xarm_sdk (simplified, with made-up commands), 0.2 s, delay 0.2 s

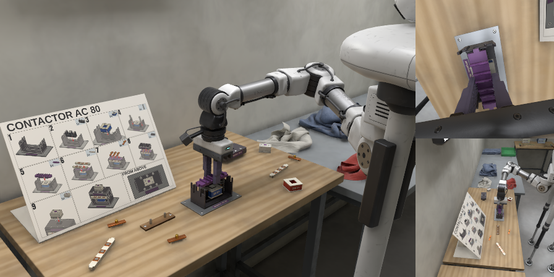R 569 280 934, 0 0 -100, 96 27 0, 26. Base. Camera -334 789 1465, 82 -44 -37, -47 -88 2
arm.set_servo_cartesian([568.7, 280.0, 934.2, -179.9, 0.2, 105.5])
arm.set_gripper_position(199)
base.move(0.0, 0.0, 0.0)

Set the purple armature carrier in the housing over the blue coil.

arm.set_servo_cartesian([568.4, 280.1, 926.2, -180.3, -0.2, 105.0])
arm.set_gripper_position(152)
base.move(-0.1, -0.1, 0.0)
